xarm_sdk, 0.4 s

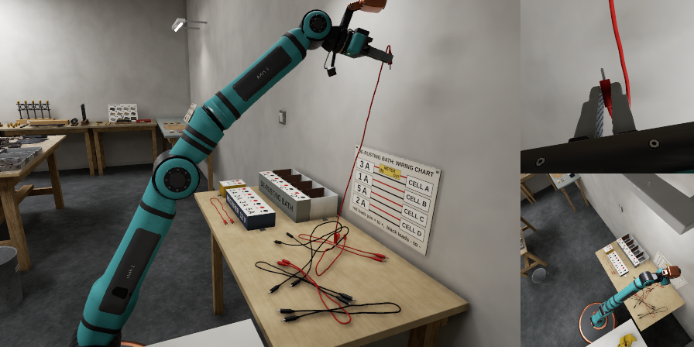R 885 -273 685, 81 -49 -31, 52 85 0, 11. Camera 76 -890 619, 51 81 -28, 85 -53 1
arm.set_servo_cartesian([885.0, -273.0, 684.7, -179.7, 72.0, 149.0])
arm.set_gripper_position(82)

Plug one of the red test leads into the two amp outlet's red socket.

arm.set_servo_cartesian([884.9, -272.9, 685.0, -179.8, 72.0, 148.9])
arm.set_gripper_position(0)
